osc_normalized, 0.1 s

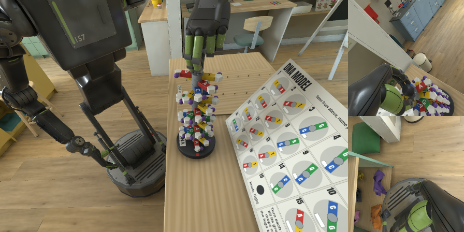R 121 -143 545, 10 87 -48, 43 -47 -77, 96, tips 15 -12 123, 21 106 124, 4 106 125, -13 107 122, -28 104 102. L 492 83 1124, 0 1 -100, -39 92 1, 28, tips 16 -26 124, 23 -70 125, 6 -69 125, -10 -41 59, -22 -41 52. Base. Camera 713 -194 1307, -54 45 -71, 69 71 -8

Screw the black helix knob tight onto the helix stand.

[0.000, 0.000, 0.000, 0.000, 0.000, 0.000, -1.00, 0.000, 0.000, 0.000, 0.000, 0.000, 0.000, 0.000, 0.000, 0.000, 0.000, 0.000, 0.000, 0.000, 0.000, 0.000, 0.000, 0.000, 0.000, -0.003, 0.004, 0.260, 0.41, 0.000, 0.000, 0.000, 0.000, 0.000, 0.000, 0.000, 0.000, 0.000, 0.001, -0.001, 0.009, 0.005, 0.000, 0.007, 0.000, 0.000, 0.000]
